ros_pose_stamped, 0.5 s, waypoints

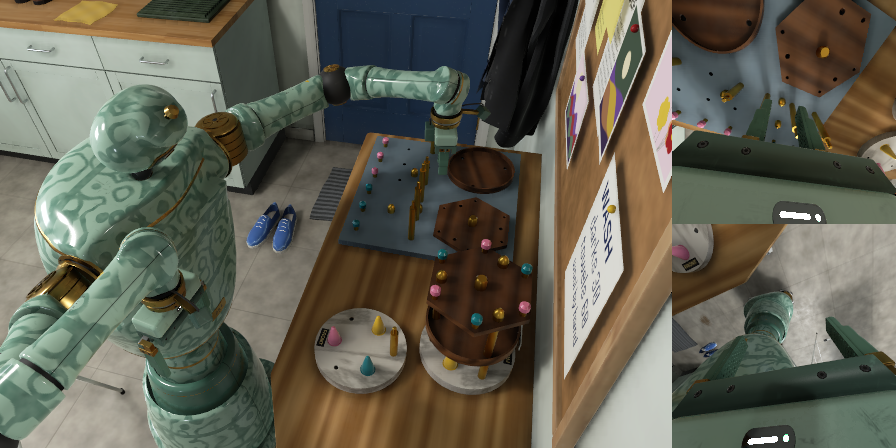R 274 -200 245, 0 0 -100, 0 -100 0, 110. L 522 484 169, 3 0 -100, 31 -95 1, 34. Base. Camera 744 -541 1016, -32 63 -71, 91 41 -5
right_pose: {position: {x: 0.2736, y: -0.2001, z: 0.2450}, orientation: {x: -1.000, y: 0.000, z: 0.001, w: 0.000}}
right_gripper: {position: 0.1100}
left_pose: {position: {x: 0.5220, y: 0.4837, z: 0.1687}, orientation: {x: 0.987, y: 0.159, z: 0.014, w: 0.002}}
left_gripper: {position: 0.0345}
base: {forward: 0.0000, left: 0.0000, turn_left: 0.000}

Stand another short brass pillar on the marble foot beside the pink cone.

right_pose: {position: {x: 0.2735, y: -0.2001, z: 0.2450}, orientation: {x: -1.000, y: 0.000, z: 0.000, w: 0.000}}
left_pose: {position: {x: 0.4618, y: 0.5698, z: 0.1223}, orientation: {x: 0.987, y: 0.158, z: -0.001, w: 0.000}}
base: {forward: 0.0000, left: -0.0002, turn_left: 0.000}
